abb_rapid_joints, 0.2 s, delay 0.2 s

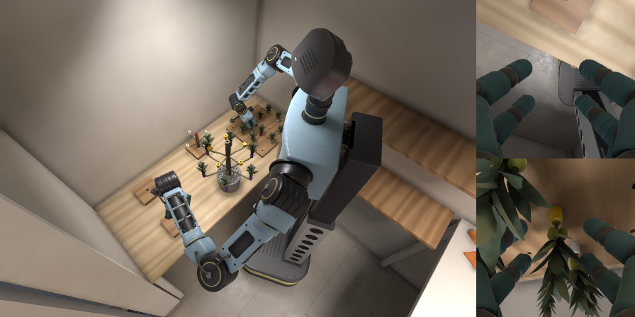R joints 69 54 -124 79 80 -63 83, 336 -434 65, -32 -28 -90, 66 -75 0, 46, tips 18 -31 131, 19 31 131, -19 31 131, -19 -31 131. L joints 31 49 -41 110 57 -100 132, 431 244 244, 0 0 -100, 0 -100 0, 39, tips 19 28 131, 19 -28 131, -19 -28 131, -19 28 131. Torso joints 817. Base. Camera 101 551 1201, 17 -53 -83, -95 -31 1
T_ROB_R: MoveAbsJ [69.0,53.9,-123.9,78.8,79.7,-63.2,83.2], vmax, fine, tool0;
T_ROB_R: g_MoveTo 46.4;
T_ROB_R: Set_thumb [18.2,-31.3,130.8];
T_ROB_R: Set_index [18.6,31.3,131.2];
T_ROB_R: Set_middle [-18.6,30.9,130.9];
T_ROB_R: Set_ring [-18.6,-31.4,130.9];
T_ROB_L: MoveAbsJ [31.0,48.8,-40.7,110.3,56.8,-99.6,132.3], vmax, fine, tool0;
T_ROB_L: g_MoveTo 38.8;
T_ROB_L: Set_thumb [18.6,27.5,131.2];
T_ROB_L: Set_index [18.6,-27.5,130.9];
T_ROB_L: Set_middle [-18.6,-27.5,130.9];
T_ROB_L: Set_ring [-18.6,27.7,131.2];
Set_torso [816.6];
Set_base [0.0,0.0,0.0];

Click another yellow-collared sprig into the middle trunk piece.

T_ROB_R: MoveAbsJ [65.6,52.3,-124.8,74.9,80.0,-59.1,82.4], vmax, fine, tool0;
T_ROB_R: g_MoveTo 36.4;
T_ROB_R: Set_thumb [18.2,-26.3,130.8];
T_ROB_R: Set_index [18.6,26.3,131.2];
T_ROB_R: Set_middle [-18.6,25.9,130.9];
T_ROB_R: Set_ring [-18.6,-26.4,130.9];
T_ROB_L: MoveAbsJ [31.1,48.9,-40.6,110.4,56.9,-99.7,132.3], vmax, fine, tool0;
T_ROB_L: g_MoveTo 39.1;
T_ROB_L: Set_thumb [18.6,27.9,131.3];
T_ROB_L: Set_index [18.6,-27.7,131.7];
T_ROB_L: Set_middle [-18.6,-27.7,131.7];
T_ROB_L: Set_ring [-18.6,27.6,131.5];
